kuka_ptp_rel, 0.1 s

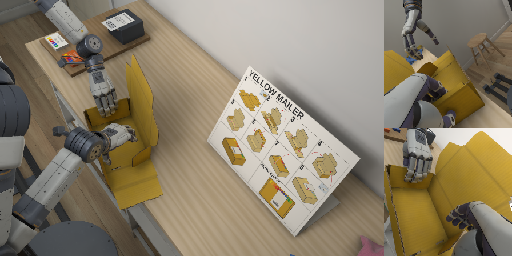R joints -31 12 -17 135 7 -57 -8, 314 -101 968, 11 7 -99, 88 46 13, 78, tips 15 0 124, 21 93 125, 4 94 125, -13 93 122, -27 92 108. L joints 72 42 -127 90 -20 33 59, 375 122 901, -7 -24 -97, 26 93 -25, 15, tips 16 -41 120, 20 -70 125, 4 -71 124, -13 -70 121, -27 -71 109. Torso joints 899. Base. Camera 72 -798 1907, 38 51 -77, 80 -60 0

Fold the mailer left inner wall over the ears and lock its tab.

R: PTP_REL {A1 -1.75, A2 -1.04, A3 -0.14, A4 0.13, A5 -2.42, A6 1.95, A7 5.61}
R: GRIP(78.7)
L: PTP_REL {A1 -0.09, A2 0.01, A3 0.05, A4 -0.09, A5 0.02, A6 0.05, A7 -0.08}
L: GRIP(0.3)
